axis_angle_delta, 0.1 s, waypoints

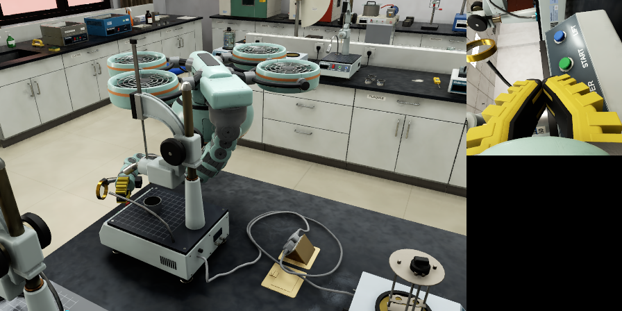R 277 -393 135, 97 -23 -5, -6 -3 -100, 0. Camera 1485 -333 879, -86 24 -46, 28 96 -1

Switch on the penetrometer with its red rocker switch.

position: 0.3 0.3 -0.2
